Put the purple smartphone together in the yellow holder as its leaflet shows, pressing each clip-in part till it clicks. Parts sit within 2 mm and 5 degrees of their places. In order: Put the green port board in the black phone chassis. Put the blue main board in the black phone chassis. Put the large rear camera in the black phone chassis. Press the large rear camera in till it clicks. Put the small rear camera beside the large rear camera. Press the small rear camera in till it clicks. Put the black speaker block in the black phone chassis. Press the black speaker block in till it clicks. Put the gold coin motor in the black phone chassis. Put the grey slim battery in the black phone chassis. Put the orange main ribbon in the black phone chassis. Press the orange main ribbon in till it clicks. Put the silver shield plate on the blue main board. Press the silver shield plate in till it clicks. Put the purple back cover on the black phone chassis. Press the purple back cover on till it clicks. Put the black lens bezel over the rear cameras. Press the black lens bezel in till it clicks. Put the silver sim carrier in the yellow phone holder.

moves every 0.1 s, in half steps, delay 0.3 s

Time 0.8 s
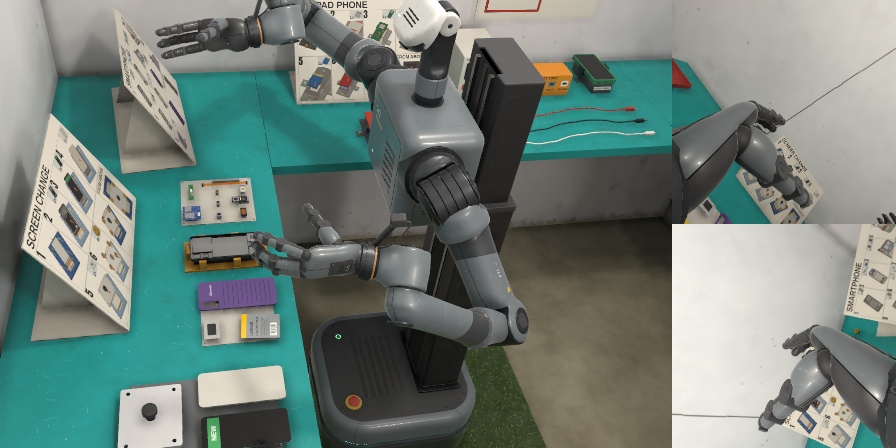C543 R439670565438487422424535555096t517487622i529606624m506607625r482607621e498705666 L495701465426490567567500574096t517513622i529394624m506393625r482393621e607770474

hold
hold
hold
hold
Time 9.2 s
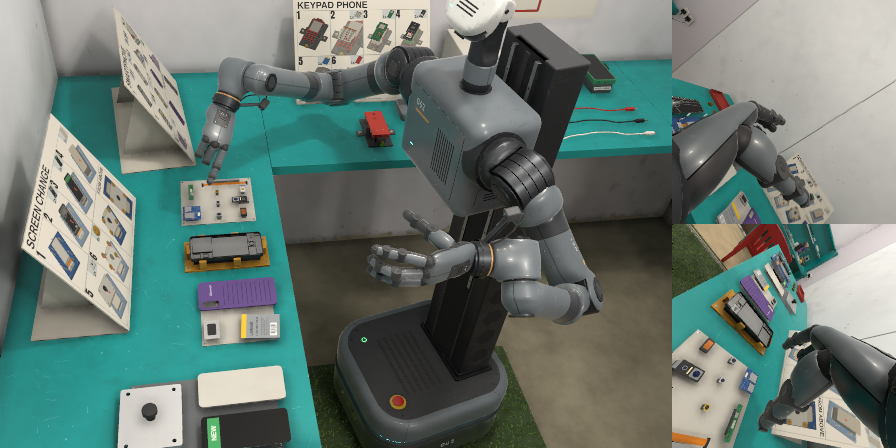C543 R447757574460591490503491400070t517487622i529605623m506544575r487540567e523751656 L541697457414490550550500586096t517513622i529394623m506393625r482393621e648764490

Re495466524
Re493454532
Re493450532
Re494464521
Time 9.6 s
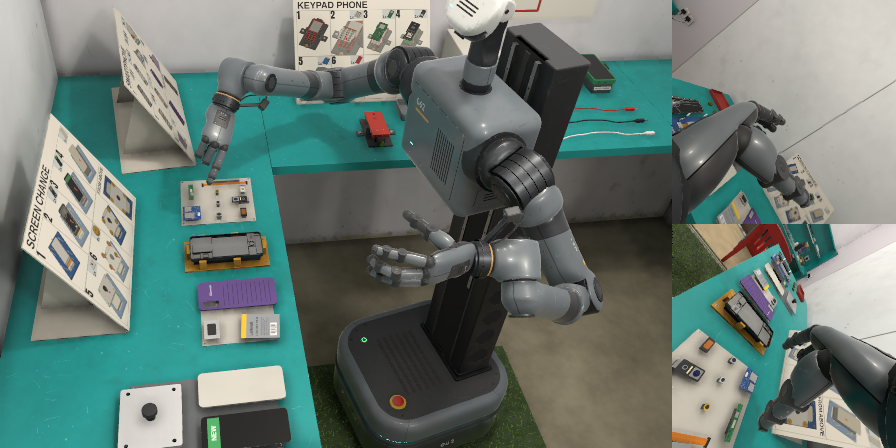C543 R447757575460591490503491400070t517487622i529605623m506544575r487540567e523750657 L541697457414490550550500586096t517513622i529394623m506393625r482393621e648764490

hold
hold
hold
hold
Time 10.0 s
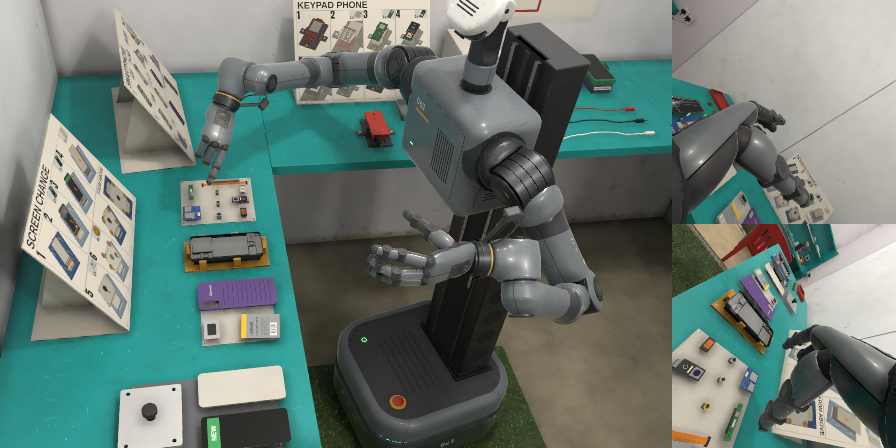C543 R447757575460591491503491400070t517487622i529605623m506544575r487540567e522741663 L541697457414490550550500586096t517513622i529394624m506393625r482393621e648764491

R495508502502500496500t500505501i499490501
R488514505502500492500t500510502i499484501
R485522508504500488500t500511502i499484498
R482526509505500487500t500511500i499487490
R479528510505500487500t500511495i499487485
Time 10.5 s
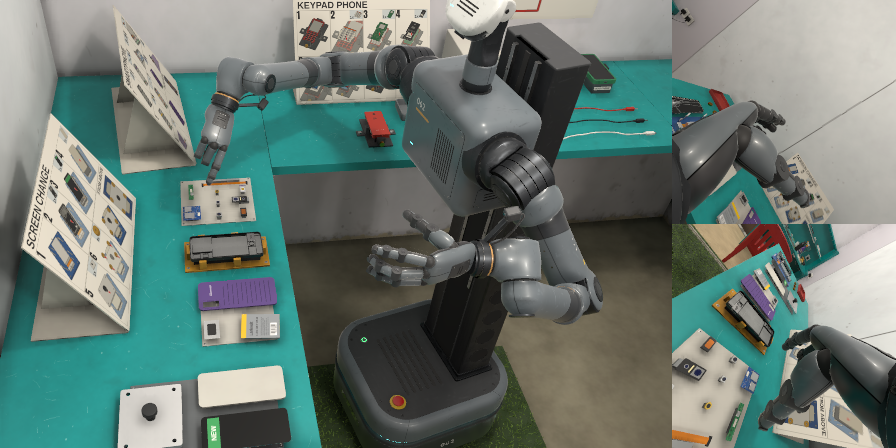C543 R446758575462592491503492400065t517490623i528599624m506544575r487540567e522740663 L541697457414490550550500586096t517513622i529394623m506393625r482393621e648764491

R480528508505500485500t500510491i499489487
R482528509505500485500t500512485i499490493
R481528511505500485500t500511487i499490498
R479530510505500487500t500511492i499488500
